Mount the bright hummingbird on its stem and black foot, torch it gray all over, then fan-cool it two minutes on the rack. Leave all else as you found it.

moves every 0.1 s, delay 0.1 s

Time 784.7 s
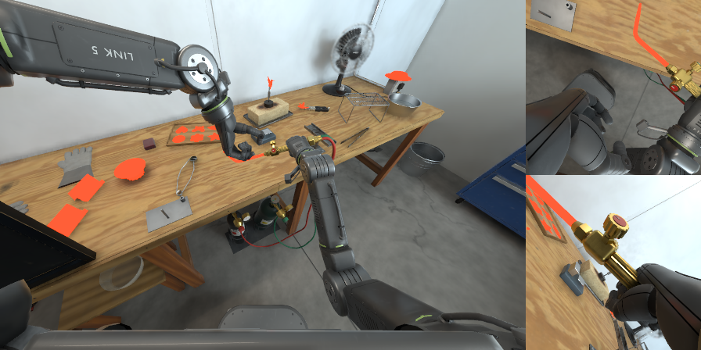C549 R522612373509583556463451579000t520555591i517537554m504533553r492531550l483530546e547625270 L492574332590543496543410510016t514480591i514441591m505463562r492466556l482467550e408513288 E500549

R487514503480511508500e495487523 L469504479500499486500e447532479
R488515503480511509500e496486523 L470504479501499486500e450536478
R487517504480511509500e497485523 L471504479501499486500e453537476
R487518504480512509500e498484523 L472504480501499487500
R487519504480511508500e498484523 L473504481500499487500
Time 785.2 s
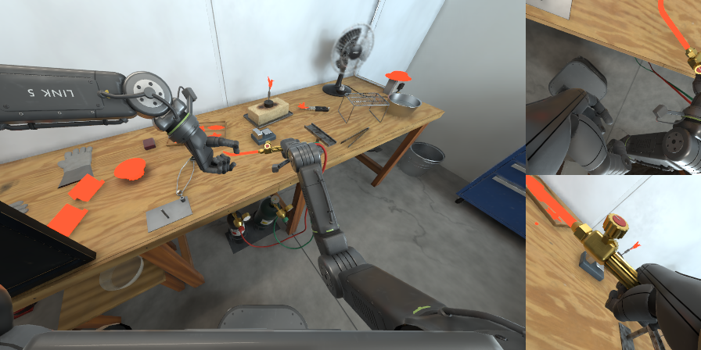C549 R517619374505595531481471594000t520555591i517537554m504533553r492531550l483530546e545620279 L480575324597525498525404510016t514480591i514441591m505463562r492466556l482467550e388526278 E500549

R486522504481511507500e499485521 L473504480500499487500
R485526504483509507500e500486519 L473504480500499487500e467541468
R485528503488507505500e503489514 L475503482501499488500
R486526502e506493509 L479503485501499490500
R491518501e506496505 L486502489
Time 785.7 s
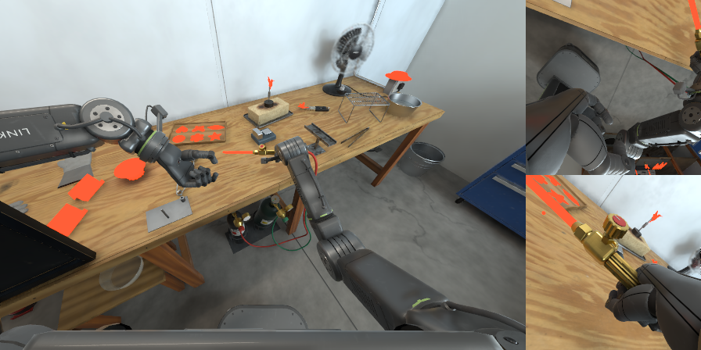C549 R511628376500599511493489599000t520555591i517537554m504533553r492531550l483530546e545616284 L471576318599510500510401510016t514480591i514441591m505463562r492466556l482467550e378537268 E500549

R496510500
hold
hold
hold
hold
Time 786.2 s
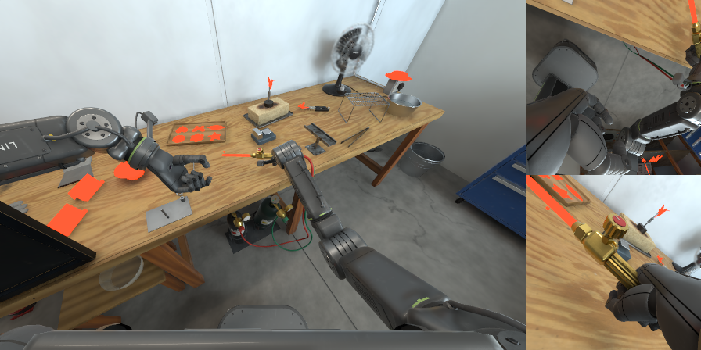C549 R509633376500599510494490599000t520555591i517537554m504533553r492531550l483530546e546615286 L468577316600506500506401509016t514480591i514441591m505463562r492466556l482467550e374542264 E500549

hold
hold
R502497499 L502499499
R503497499
L502499499
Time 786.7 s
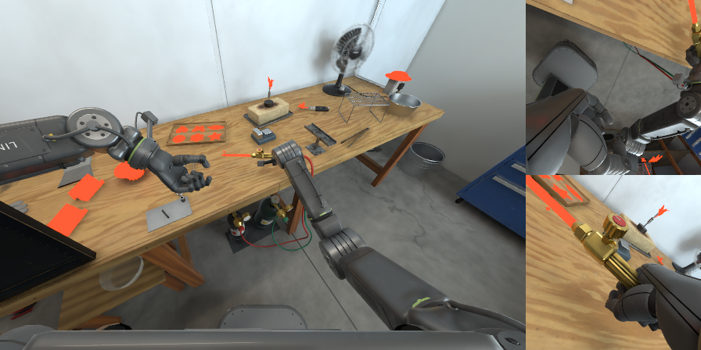C549 R510633376499599510494490599000t520555591i517537554m504533553r492531550l483530546e546615286 L468577316600506500506401509016t514480591i514441591m505463562r492466556l482467550e374542264 E500549

hold
hold
hold
R500503499
R500510499e506500500
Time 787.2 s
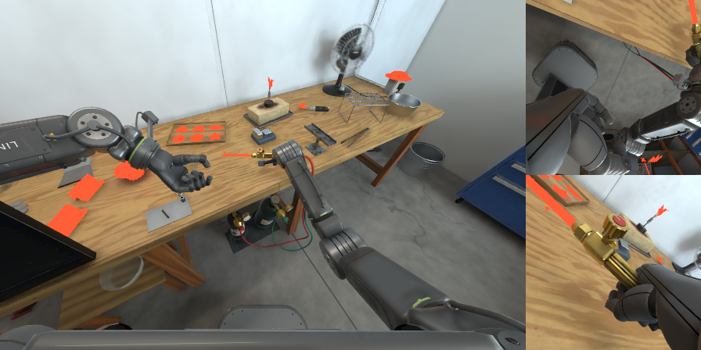C549 R510632376499599510494490599000t520555591i517537554m504533553r492531550l483530546e547615286 L468577317600506500506401509016t514480591i514441591m505463562r492466556l482467550e375542264 E500549

R500517498e511500500
R501522498e515499501
R502522499e514499501
R501521499e512498501
R502516499e509498501 L501499498
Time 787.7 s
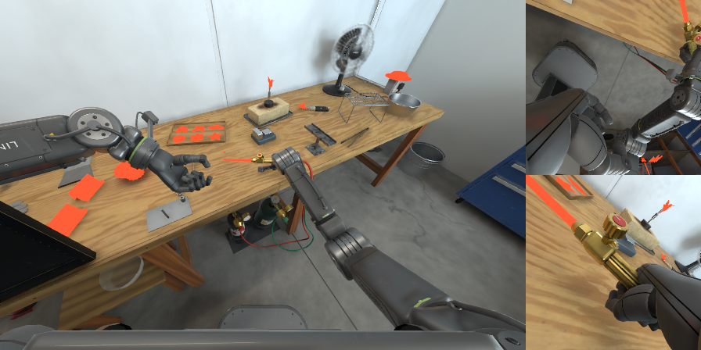C549 R510640376500599510494490599000t520555591i517537554m504533553r492531550l483530546e550615285 L468577317600506500506401509016t514480591i514441591m505463562r492466556l482467550e374542264 E500549

R501512499e508497502
R501507498e508497503
R501504498e507496504
Re505497503
hold
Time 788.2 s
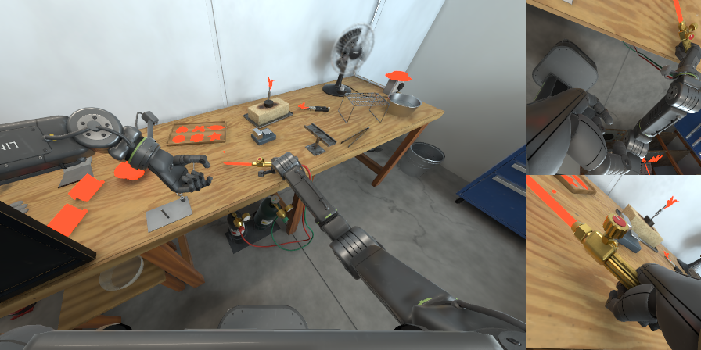C549 R510645376500599510494490599000t520555591i517537554m504533553r492531550l483530546e554615286 L468577316600506500506401509016t514480591i514441591m505463562r492466556l482467550e374542264 E500549

R501498499
hold
hold
Rt497497504m501501501r499501499
Rt494481511m501502501r498501499
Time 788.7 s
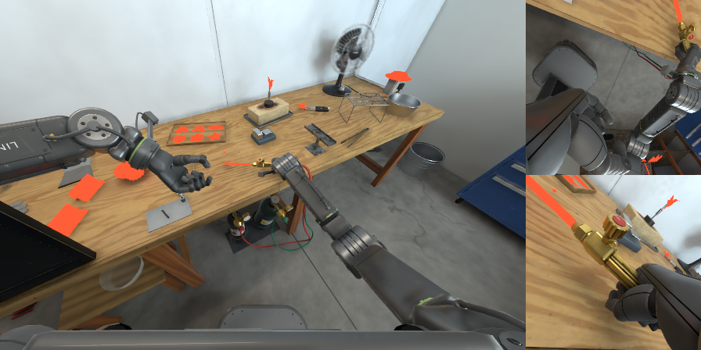C549 R510645376500599510494490599000t520554591i517537554m504533553r492531550l483530546e554614286 L468577316600506500506401509016t514480591i514441591m505463562r492466556l482467550e374542264 E500549

Rt494479510r498502499
Rt496483507m500502500
Rt498491503m500502499r499504498
Rm499501498r500504498
Rm499501497
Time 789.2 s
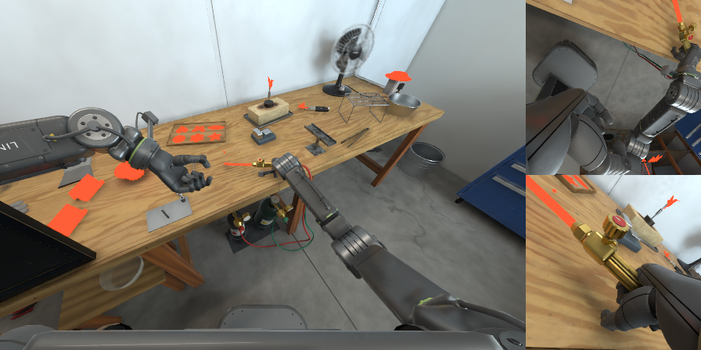C549 R510645376500599510494490599000t514532603i517536554m505535555r491531550l482530547e554614286 L468577316600506500506401509016t514480591i514441591m505463562r492466556l482467550e374542264 E500549

Rm498500496r501504498
hold
hold
Ri500498504m501500508r500500508l501500507
Rt500501500r499500509l501501508
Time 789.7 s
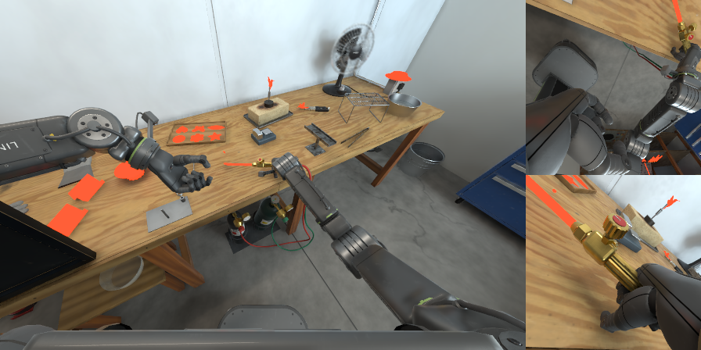C549 R510645376500599510494490599000t513531603i517536554m503533553r492531550l482530547e554614286 L468577316600506500506401509016t514480591i514441591m505463562r492466556l482467550e374542264 E500549

Ri501499505m502501509r499501509l501501508
R501499499i501498504m501502509r499502509l500502508
R501498499i500497503m500502508r500499505l500502508
R501499499i499496501m499498504r501497503l500501506
Ri498495500m499496502r501496501l501498503
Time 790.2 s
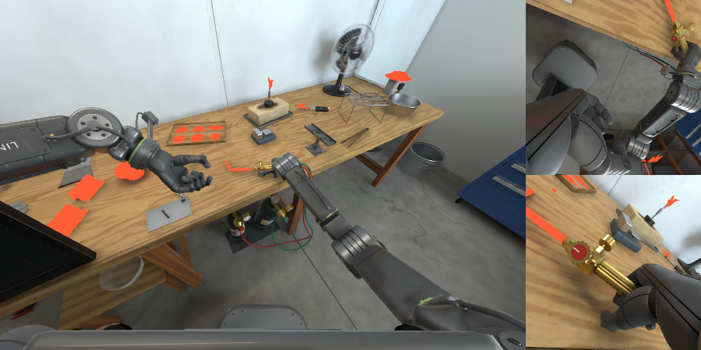C549 R510645376500599510494490599000t513532603i518532564m505535568r492531564l482531561e554615286 L468577316600506500506401509016t514480591i514441591m505463562r492466556l482467550e374542264 E500549

Rt500499500i497495499m500495501r501497502l502497501
Ri497495499m500497502r500497503l502497501
Ri498496500m500498503r500498504l502497501
Rt500501500i500498503m500498504r500499504l503498501
Rt500501500i502500506m500499504r500499504l502498502
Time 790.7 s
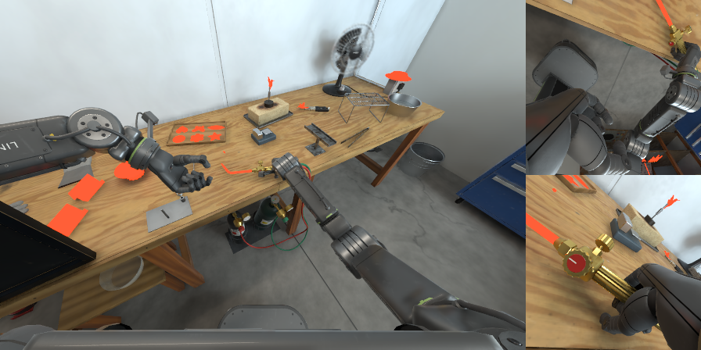C549 R510645376500599510494490599000t513528604i514527566m504529572r493526568l484527565e554615286 L468577316600506500506401509016t514480591i514441591m505463562r492466556l482467550e374542264 E500549

Ri503502509m500499504l502499502
Ri503505510l502500503
Rt500502501i501505509l502501503
Rt500501500i500502506l501501501
Ri498497502l501502500
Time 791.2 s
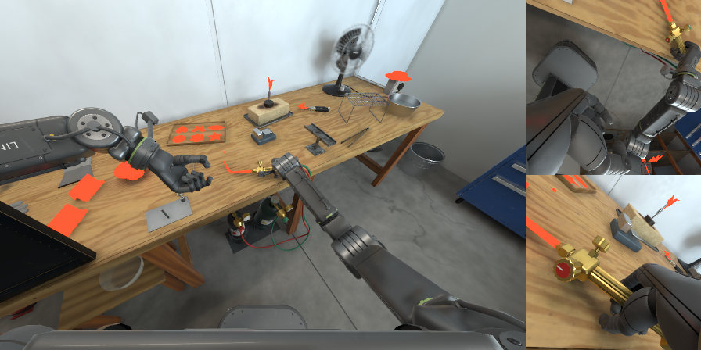C549 R510645376499599510494490599000t513527605i518532580m504528575r493526573l484526569e554615286 L468577316600506500506401509016t514480591i514441591m505463562r492466556l482467550e374542264 E500549

Ri497493499l501502498
Ri497494495l501502497
Ri497495491l502501496
Rt500503500i498495491l503500496
Ri500495491l503498498
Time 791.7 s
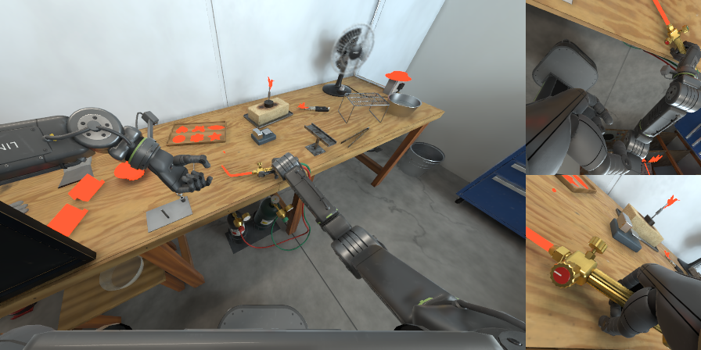C549 R510645376499599510494490599000t512525605i515527578m504528576r493525572l484528567e554615286 L468577316600506500506401509016t514480591i514441591m505463562r492466556l482467550e374542264 E500549

Ri502496491l504497500
Rt502507499i502497492l503497499
Rt505508498i503498493l502497500
Rt506508498i502498495l501499502
Rt501508498i500498497l500501503
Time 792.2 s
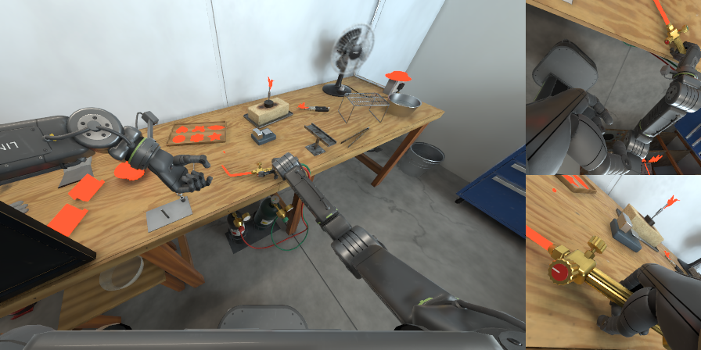C549 R510645376499599510494490599000t515526605i517527575m504528576r493525572l485524567e554615286 L468577316600506500506401509016t514480591i514441591m505463562r492466556l482467550e374542264 E500549

Rt495507498i498498499l499504503
Rt493507498i497498500l499506502
Ri497497501l499506501
Ri497497502l501502499
Ri498497501l502498497
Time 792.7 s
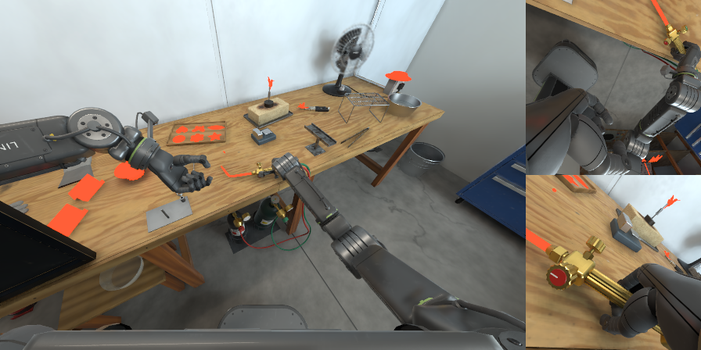C549 R510645376499599510494490599000t511527604i515527577m504528576r493525572l483530570e554615286 L468577316600506500506401509016t514480591i514441591m505463562r492466556l482467550e374542264 E500549

Ri500497500l503495496
Ri502498498l504495497
Ri502499497l504496496
Ri502500498l504497496
Ri500500499l504499496
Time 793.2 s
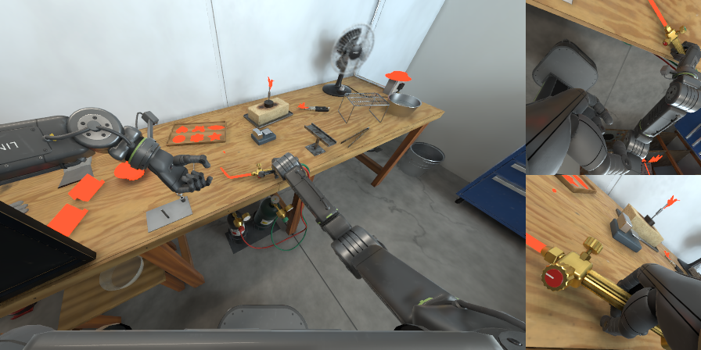C549 R510645376499599510494490599000t511527604i516527578m504528576r493525572l485525568e554615286 L468577316600506500506401509016t514480591i514441591m505463562r492466556l482467550e374542264 E500549

Rl503501497
Rl501504499
Rl499505501
Rl499505502
Ri501499503m500504508r499506509l498505508
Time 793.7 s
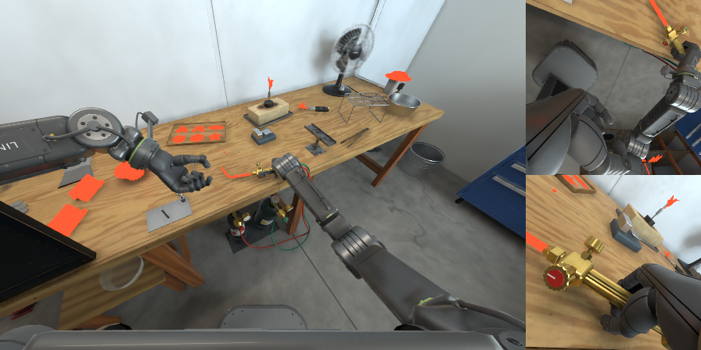C549 R510645376499599510494490599000t511528604i516528578m504528576r493526572l484528568e554615286 L468577316600506500506401509016t514480591i514441591m505463562r492466556l482467550e374542264 E500549

Rl498505507
Ri500499503m500504508r499505508l499504506
Ri500498502m500502506r500502506l500502504
Ri499496501m500501505r500501505l500498502
Ri499495500m500501505r500501505l501495500
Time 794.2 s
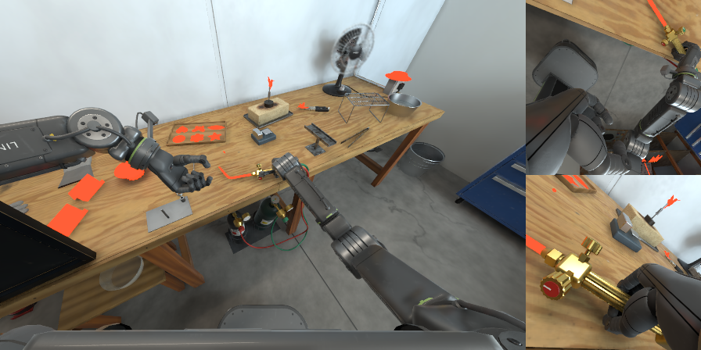C549 R510645376499599510494490599000t509529603i517529584m504533586r492532584l481533577e554615286 L468577316600506500506401509016t514480591i514441591m505463562r492466556l482467550e374542264 E500549

Ri499496500m500502505r500501505l501494499
Ri500498502m500502505r500502505l501496500
Ri500502505m500502505r499502505l500500503
Ri500504506m500502505l499506506
Ri500505506r500501501l498510507
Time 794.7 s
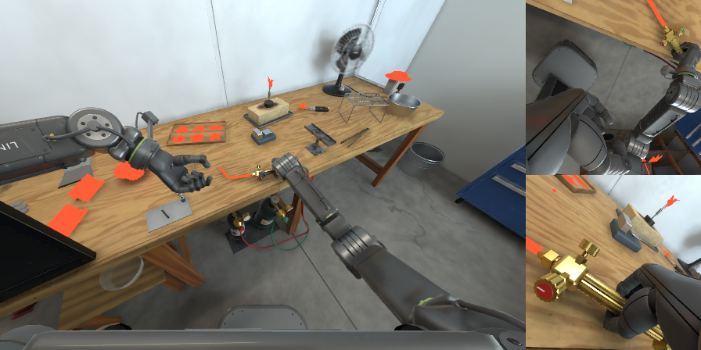C549 R510645376499599510494490599000t506527604i516527588m504535592r491535592l483530580e554615286 L468577316600506500506401509016t514480591i514441591m505463562r492466556l482467550e374542264 E500549

Ri501507507l496511507
Rt506506499i501508506l493508505
Rt508505499i500507505l493505503
Rt508504499i499504503l497498499
Rt506503499i499499501l504491495
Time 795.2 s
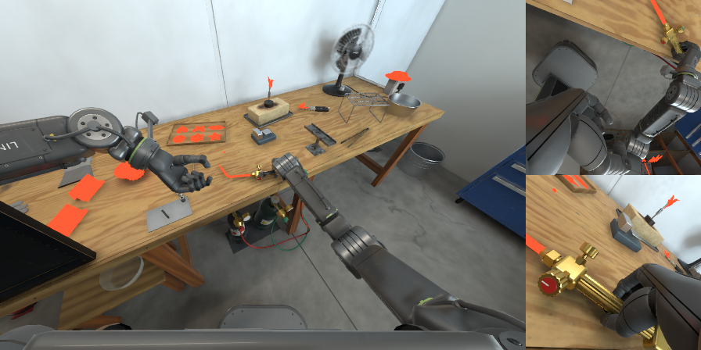C549 R510645376499599510494490599000t514530604i517540600m504537596r491536593l476542589e554615286 L468577316600506500506401509016t514480591i514441591m505463562r492466556l482467550e374542264 E500549

Ri500496499r500498499l505491494
R501497499t500504499m500498499
Rt497506499i500496498m500499500r500499500l503497497
Rt494507498i500497498r500501500
Rt493507497i500496496m500501500
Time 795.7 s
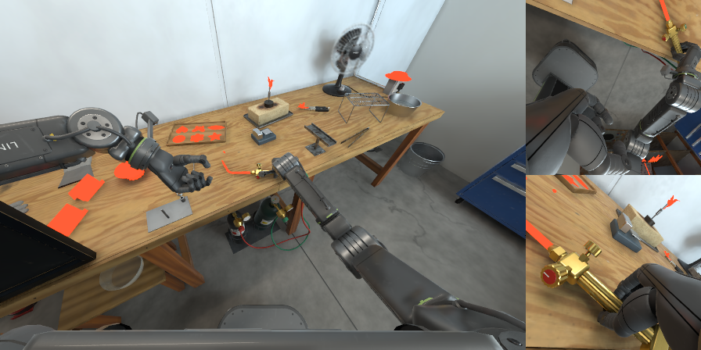C549 R510645376499599510494490599000t514529604i516537599m504535596r491535593l479537586e554615286 L468577316600506500506401509016t514480591i514441591m505463562r492466556l482467550e374542264 E500549

Rt493507497i500494495
Rt495507498i500492494
Rt497507498i499491493l502498498
hold
Rt502500500i501513507m499512508r499513507l494510505
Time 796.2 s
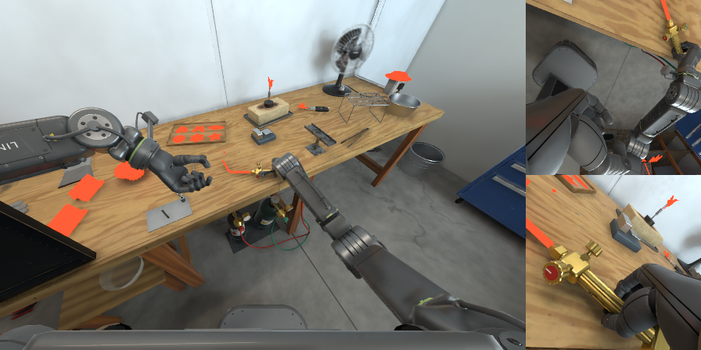C549 R510645376499599510494490599000t511529604i517535597m504536596r491536593l479536585e554615286 L468577316600506500506401509016t514480591i514441591m505463562r492466556l482467550e374542264 E500549

Ri499514507l495511505
Rt503500500i499515506m499510506r499513506l495512505
Rt502501500i496516504m500505503r499508504l496513503
Ri498511503m500503503l497510502
Rt500503499i500504501m500502502l499502501
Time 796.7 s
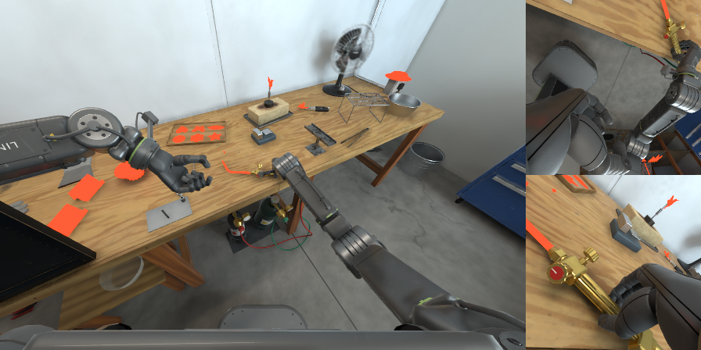C549 R510645376499599510494490599017t514525605i515557606m503552606r490552602l472554592e554615286 L468577316600506500506401509016t514480591i514441591m505463562r492466556l482467550e374542264 E500549

Rt498504499i503493499m500497500l501496500
hold
hold
Rt500504499i500491497l500498499
Rt499504499i500487495
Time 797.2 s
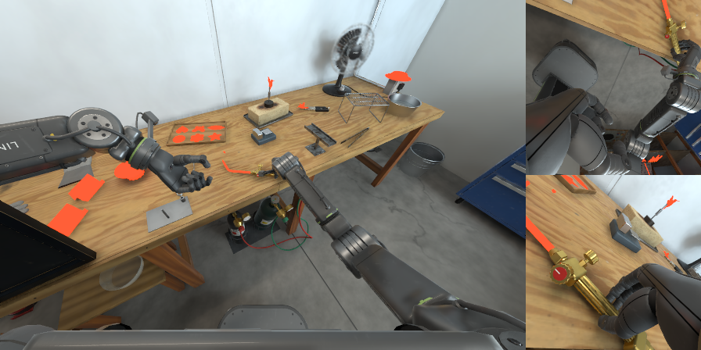C549 R510645376499599510494490599016t513525605i518555606m503553607r490553602l472551592e554614287 L468577317600506500506401509016t514480591i514441591m505463562r492466556l482467550e375542264 E500549

Ri500485494m500498499
Rt498505499i500485494m500499500
Rm500498499
Rt497507499i498488496
hold
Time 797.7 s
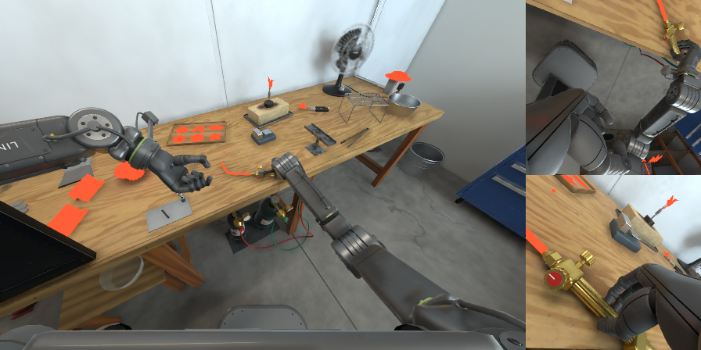C549 R510645376500599510494490599016t512522605i519550604m503550606r490553602l472550591e554614287 L468577316600506500506401509016t514480591i514441591m505463562r492466556l482467550e375542264 E500549

hold
R501500499
hold
hold
hold
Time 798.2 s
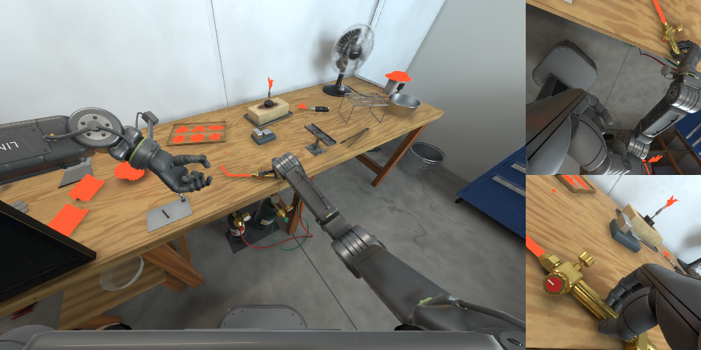C549 R510645376500599510494490599016t510521605i517549604m503550606r490553602l472550591e554614287 L468577317600506500506401509016t514480591i514441591m505463562r492466556l482467550e375542264 E500549

hold
Rt501504499i500501500
Rt501500500i500501500
Rt500499500m500501500r500501500l500501500
R501500499t500498500i500501500m500502500r500502500l500502500
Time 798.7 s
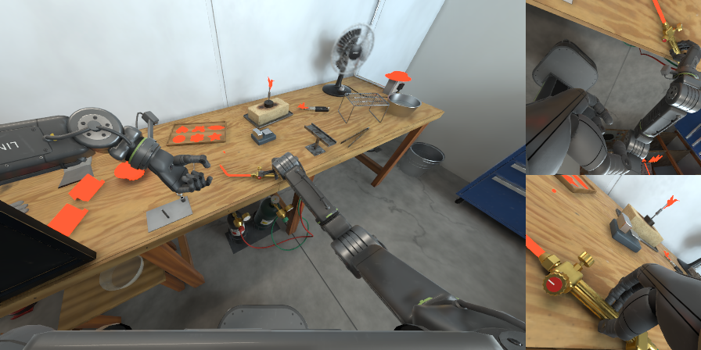C549 R510645376500599510494490599018t510520605i517550604m503550606r490553602l472550591e554614287 L468577317600506500506401509016t514480591i514441591m505463562r492466556l482467550e375542264 E500549

Rt500498500m500503500r500503500l500503500
Rt500497500i500502500m500504500r500504500l500504500
Rt501494499i500509500m500510499r500508500l501510500
Rt502491499i500515501m500513499r500512500l503515501
Rt502492500i500514501m500513500r500511500l502513501
